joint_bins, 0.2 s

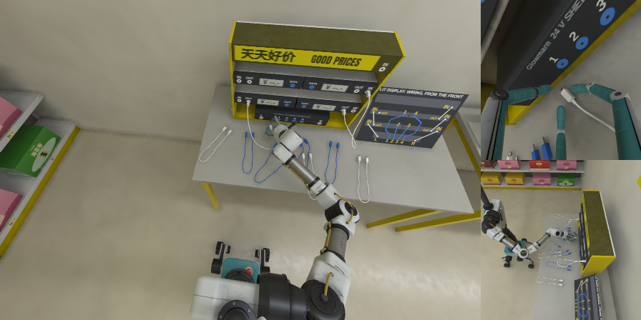R joints 65 30 -65 87 33 -52 -141, 866 -80 33, 73 27 -63, -59 -22 -78, 38, tips 0 -25 200, 22 13 200, -22 13 200. Torso joints 256. Base. Camera 148 2 960, 45 7 -89, 14 -99 0

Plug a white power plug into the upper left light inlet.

126 127 127 126 126 131 128 40 128 131 128 126 127 128 130 127 128 128 128 128 128
